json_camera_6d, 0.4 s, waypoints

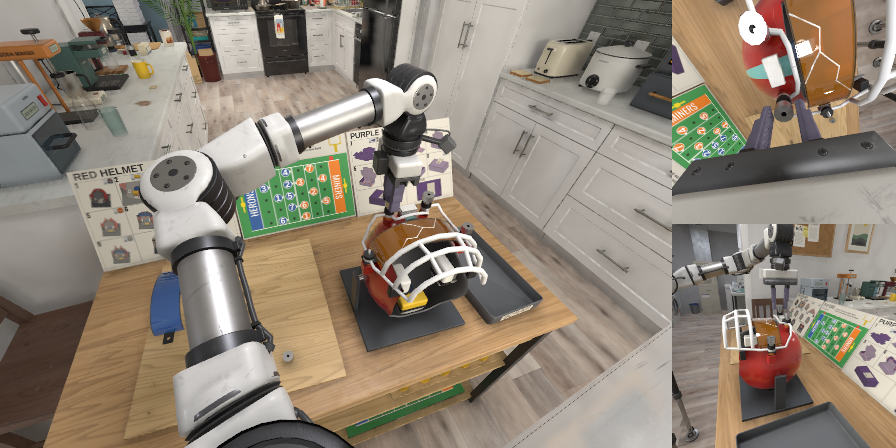R 117 -51 605, 0 73 68, 19 67 -72, 31. Base. Head -25 43. Camera 700, 0 -73 -68
{"arm": {"position": [0.117, -0.051, 0.605], "rotation": [0.983, -0.125, 0.136, 0.185, 0.672, -0.717], "gripper": 0.031}, "base": [0.000, 0.000, 0.000], "head": [-0.443, 0.751]}

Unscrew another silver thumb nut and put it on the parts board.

{"arm": {"position": [0.118, -0.051, 0.604], "rotation": [0.720, 0.475, -0.506, -0.694, 0.490, -0.527], "gripper": 0.031}, "base": [0.000, 0.000, 0.000], "head": [-0.446, 0.750]}
